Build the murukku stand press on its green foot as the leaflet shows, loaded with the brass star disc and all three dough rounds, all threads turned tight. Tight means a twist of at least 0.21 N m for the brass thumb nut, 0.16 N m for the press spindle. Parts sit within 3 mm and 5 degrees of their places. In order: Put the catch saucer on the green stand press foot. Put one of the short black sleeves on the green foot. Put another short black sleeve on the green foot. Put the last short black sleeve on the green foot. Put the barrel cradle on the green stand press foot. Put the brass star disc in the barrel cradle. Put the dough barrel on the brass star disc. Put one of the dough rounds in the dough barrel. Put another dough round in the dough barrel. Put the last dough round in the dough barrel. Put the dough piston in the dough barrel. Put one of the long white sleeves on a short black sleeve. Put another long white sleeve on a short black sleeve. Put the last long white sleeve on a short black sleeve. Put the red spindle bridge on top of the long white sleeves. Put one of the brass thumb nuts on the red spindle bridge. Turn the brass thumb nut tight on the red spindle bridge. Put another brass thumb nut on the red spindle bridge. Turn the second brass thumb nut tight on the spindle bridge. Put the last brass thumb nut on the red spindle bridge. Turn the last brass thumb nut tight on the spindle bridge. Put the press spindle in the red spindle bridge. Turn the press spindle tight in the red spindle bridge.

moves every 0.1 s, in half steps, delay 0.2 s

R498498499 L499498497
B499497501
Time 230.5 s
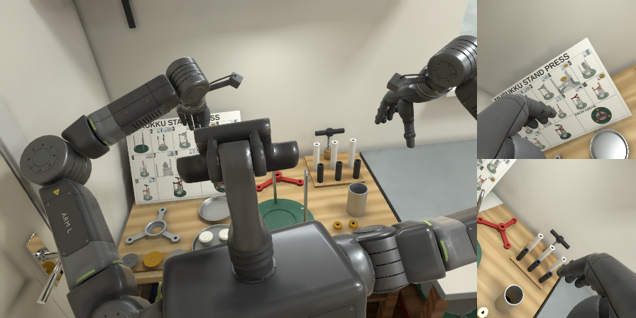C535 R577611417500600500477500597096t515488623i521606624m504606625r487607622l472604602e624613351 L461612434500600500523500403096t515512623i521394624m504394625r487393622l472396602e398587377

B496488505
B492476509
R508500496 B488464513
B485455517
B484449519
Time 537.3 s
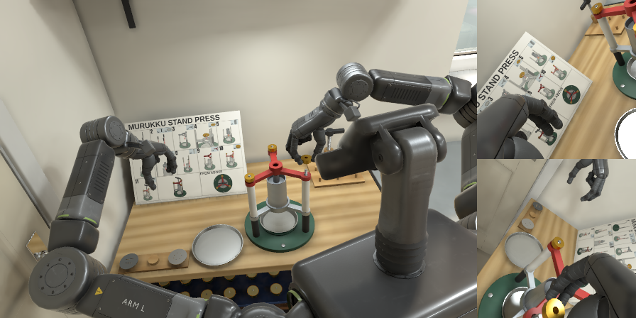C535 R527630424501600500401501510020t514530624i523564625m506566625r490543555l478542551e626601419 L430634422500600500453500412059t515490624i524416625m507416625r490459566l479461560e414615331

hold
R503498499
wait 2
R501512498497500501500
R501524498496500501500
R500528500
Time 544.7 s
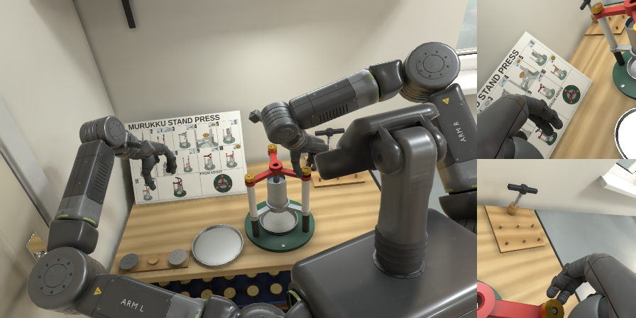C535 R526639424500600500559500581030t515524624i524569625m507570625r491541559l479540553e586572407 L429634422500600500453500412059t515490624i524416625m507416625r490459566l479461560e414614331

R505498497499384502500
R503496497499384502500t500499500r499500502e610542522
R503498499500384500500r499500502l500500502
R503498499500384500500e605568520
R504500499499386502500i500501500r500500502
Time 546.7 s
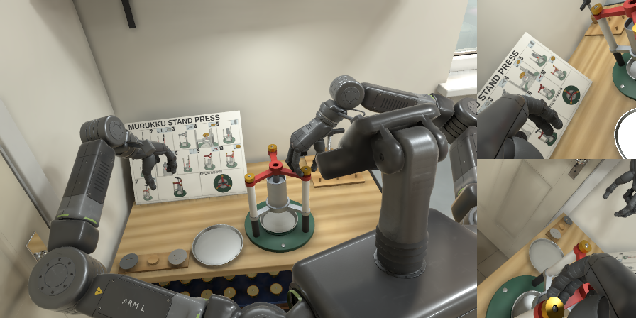C535 R527639424501600500400501499021t514531623i524566625m506566625r490540564l479539558e625612422 L430633422500600500453500412059t515490624i524416625m507416625r490459566l479461560e414614331

R500498500502606501500r500500497l501500498
R501498498502606501500m500490496r500500497l500500498
R501498498502610501500t501520493r500500497l500500498
R500498500500614500500e416426495
R500498500500616500500r500501497l500501498e402420486
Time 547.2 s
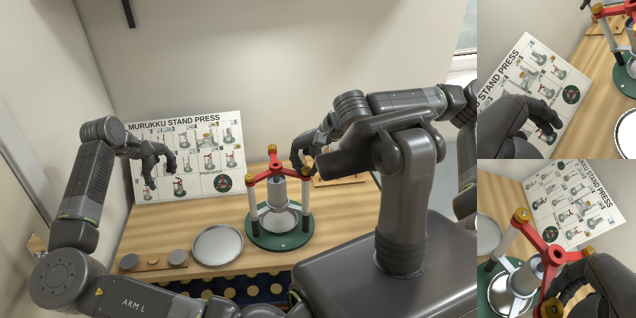C535 R527639424500600500441500581020t516530624i524565625m506565625r490540560l479540554e620598420 L430634422500600500453500412059t515490624i524416625m507416625r490459566l479461560e414615331

R502498501502616501500
R502498501503616499500e391428466
R502498501501616498500t501516495i499493498m500493497l500500499e394408438
R502498501500618500500t501506499i500498500m500498500l501500500e397414426
R504498501500604500500t501500500i500501500m500501500r500500501l500500501
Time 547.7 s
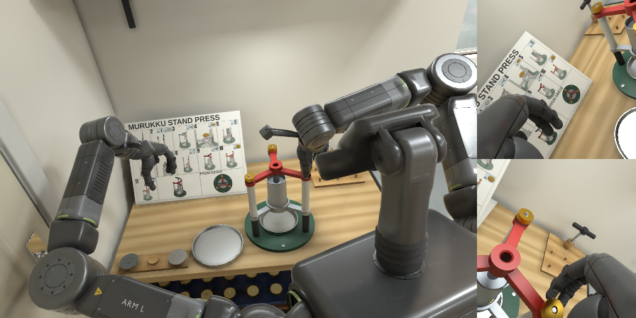C535 R526639424500600500538500593020t515530624i524565625m506564625r490541557l478541552e594578412 L429634422500600500453500412059t515490624i524416625m507416625r490459566l479461560e414615331

R504498501500526500500t501499500i500502500m500501500e476486484
R504500501497442501500t501499500i500502500m500502500
R505498497497394501500t501499500i500503500m500502500
R506498495500384500500t500499500m500503500
R503498497500384500500t499499499i500501500
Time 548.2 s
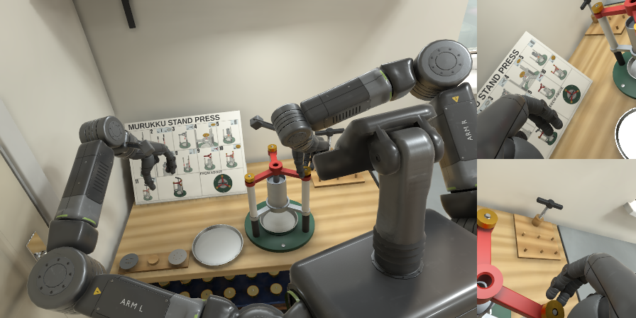C535 R527639424500600500530500595027t516525624i524568625m506567625r490541558l478541553e594573408 L430634422500600500453500412059t515490624i524416625m507416625r490459566l479461560e414615331

R501498498499382502500
R501500498499382502500
R503498499499384502500t500499500i500501500m500501500r500500502l500500502e600572516
R504498499499390502500t500499501r500500504
R503498499499398502500t500499501m500501500r500499503l501498503
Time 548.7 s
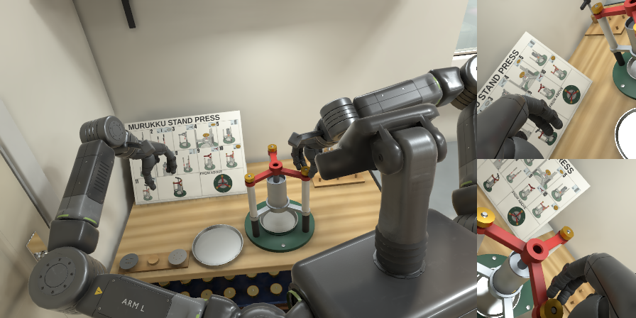C535 R527639424501600500441501581029t515525624i524569625m506569625r490541559l478541553e620588414 L430634422500600500453500412059t515490624i524416625m507416625r490459566l479461560e414615331

R500498500499400502500i500501501r500500502l501499504
R500498500499402502500t500499500r500500502l501499503e509590532
R500498500499400502500t500504500i500497500m500496500r500500504l500500503e482608543
R502500501497394501500t500505500i499494500m500495500e459602544
R502498501497386501500t500505500i500494500m500495500
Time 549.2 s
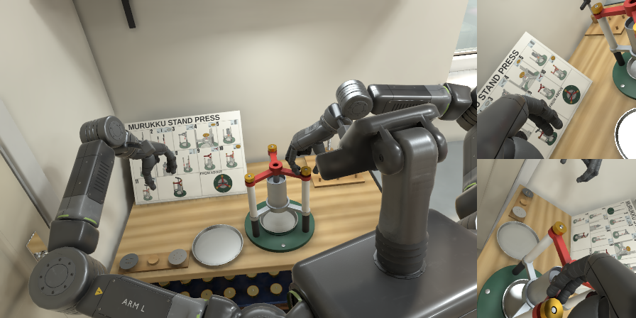C535 R527639424501600500400501505030t515524624i524570626m506569625r490540564l479539558e626609421 L429634422500600500453500412059t515490624i524416625m507416625r490459566l479461560e414615331

R503498499500384500500t500502500i500499500m500498500
R501498496500398500500t500505499i499496499m500498499l501500499
R501498496499438502500t501513496i498492497m500494497r500500497l501500498
Rt501518494i499490497m500492496l501500497
Rt501518494i499492497r500500497
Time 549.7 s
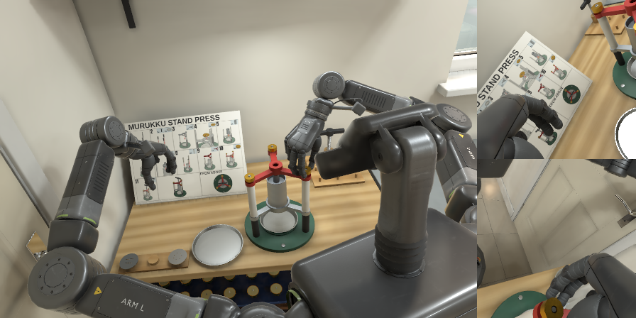C535 R527639424500600500432500427021t516529624i523566625m506565625r490540565l479539559e610620428 L429634422500600500453500412059t515490624i524416625m507416625r490459566l479461560e414614331

Rt501514496i499494498m500494498r500500497l500500498
Rt502516495i499492498m500492498r500500497l500500498
R503498499501534498500t502519494i499491498m500491497r500500497l500500498e527488494
R503498499501578498500t502519493r500500497l500501498
R505496497500606500500i498491497l500501498
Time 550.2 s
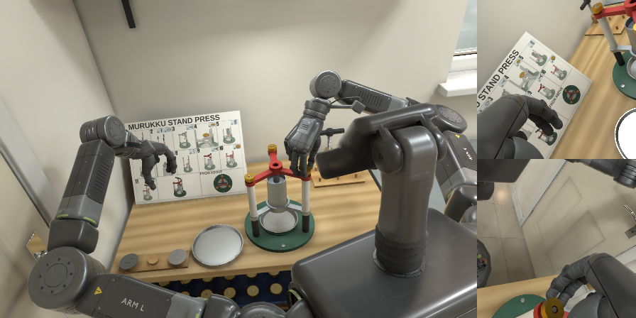C535 R527639424500600500427500432020t515530624i524565625m506565625r490540560l479540555e612619428 L429634422500600500453500412059t515490624i524416625m507416625r490459566l479461560e414615331

R505498497501612503500t503519493r500501498l500501498e570468471
R503498499501610503500m499490496l500501498e556448469
R501496498501604503500
R501498498500602500500r499501499l500501499
R501498498500604500500e478440489
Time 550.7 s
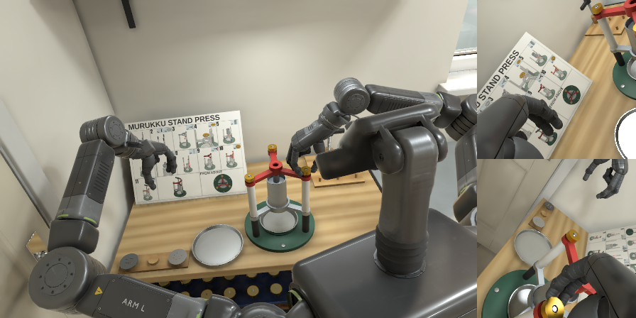C535 R527640424500600500402500520019t515531623i524566625m506565625r491541557l478541552e627609421 L430634422500600500453500412059t515490624i524416625m507416625r490459566l479461560e414615331

R501496498500606500500
R500496500502612501500m500491497r500501499
R500498500500614500500e414428494
R500498500500616500500e400420484
R502498501500618500500
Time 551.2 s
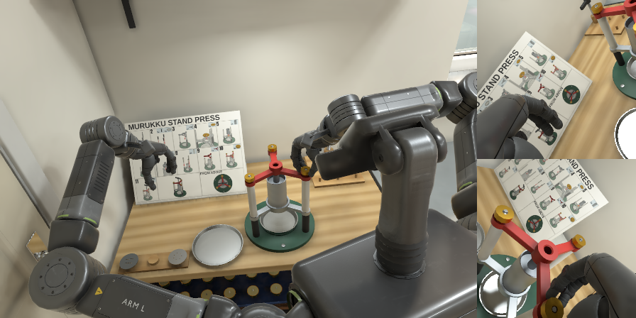C535 R527640424500600500460500592019t515530624i524565625m506564625r490542556l478542551e615593419 L429634422500600500453500412059t515490624i524416625m507416625r490459566l479461560e414615331

R502498501501616498500e390424462
R502498501501616498500t502514496i499494499m500495498e393414441
R502496501500618500500t501504499i500499500m500499500e396428436
R502496501500598500500t501500500i500501500m500501500
R504498501500518500500t501499500i500502500m500501500
